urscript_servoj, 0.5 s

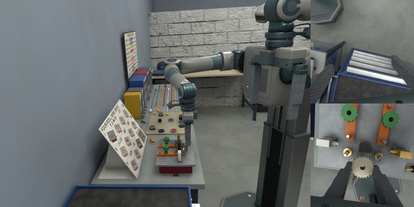R joints 89 10 -98 96 -92 82 108, 559 47 129, 0 0 -100, -37 -93 0, 45. L joints -16 128 22 96 126 -88 18, 510 492 449, 0 0 -100, 0 100 0, 128. Torso joints 815. Base. Camera 994 969 684, -27 -91 -33, -95 30 -5
servoj([1.5514, 0.1799, -1.7100, 1.6728, -1.6089, 1.4313, 1.8791]) # right
rq_move(166) # right
servoj([-0.2851, 2.2329, 0.3840, 1.6762, 2.2009, -1.5293, 0.3178]) # left
rq_move(0) # left
set_torso([0.815])
set_base([0.000, 0.000, 0.0000])

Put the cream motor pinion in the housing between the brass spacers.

servoj([1.5393, 0.1776, -1.7177, 1.6668, -1.6210, 1.4228, 1.8776]) # right
rq_move(185) # right
